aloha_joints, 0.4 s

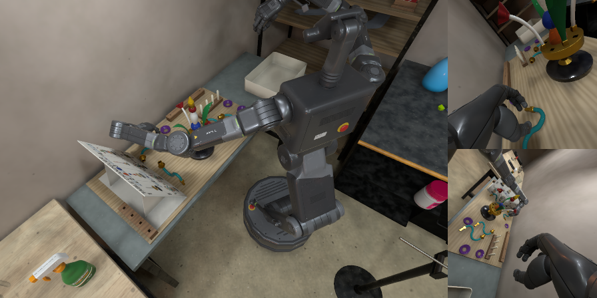R joints 103 27 -67 88 111 -72 -43, 460 9 1303, 36 17 -92, -23 97 9, 23, tips 15 28 125, 24 65 125, 6 65 125, -10 41 66, -21 39 59. L joints 28 68 -8 38 101 -95 -96, 346 640 943, 1 -9 -100, -59 80 -7, 28, tips 15 -25 124, 24 -68 125, 7 -69 125, -10 -40 66, -21 -39 59. Torso joints 373. Base. Camera -502 563 1876, 56 -19 -80, -38 -92 -4
[0.495, 1.182, -0.133, 0.672, 1.767, -1.664, -1.673, 0.29, 0.015, -0.025, 0.124, 0.024, -0.068, 0.125, 0.007, -0.069, 0.125, -0.010, -0.040, 0.066, -0.021, -0.039, 0.059, 1.800, 0.479, -1.170, 1.534, 1.943, -1.262, -0.758, 0.23, 0.015, 0.028, 0.125, 0.024, 0.065, 0.125, 0.006, 0.065, 0.125, -0.010, 0.041, 0.066, -0.021, 0.039, 0.059, 0.373, 0.000, 0.000, 0.000]

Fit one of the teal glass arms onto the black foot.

[0.494, 1.170, -0.155, 0.667, 1.713, -1.600, -1.699, 0.30, 0.015, -0.025, 0.124, 0.024, -0.068, 0.125, 0.007, -0.069, 0.125, -0.010, -0.040, 0.065, -0.021, -0.039, 0.059, 1.799, 0.480, -1.169, 1.534, 1.943, -1.262, -0.758, 0.24, 0.015, 0.028, 0.125, 0.024, 0.065, 0.125, 0.006, 0.066, 0.125, -0.010, 0.041, 0.066, -0.021, 0.039, 0.059, 0.373, 0.000, 0.000, -0.001]
